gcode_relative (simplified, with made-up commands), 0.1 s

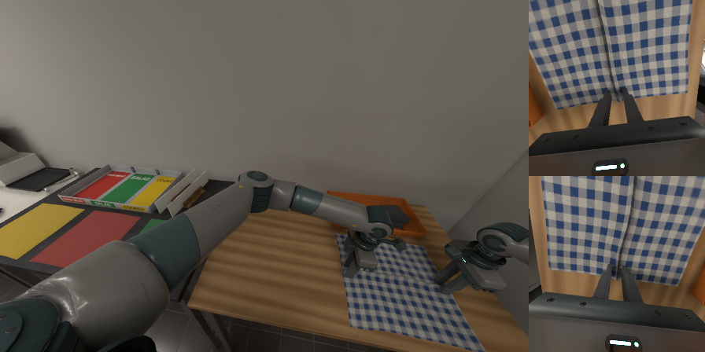R 581 -441 833, 0 0 -100, 99 16 0, 22. L 533 -148 833, 0 0 -100, -99 -16 0, 27. Base. Camera 137 27 1472, 76 27 -59, 34 -94 0

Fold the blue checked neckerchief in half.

T1 G91 G1 X-0.8 Y-0.3 Z0.0 A0.0 B0.0 C0.0 S16.7
T2 G91 G1 X0.0 Y0.0 Z0.0 A0.0 B0.0 C0.0 S21.8
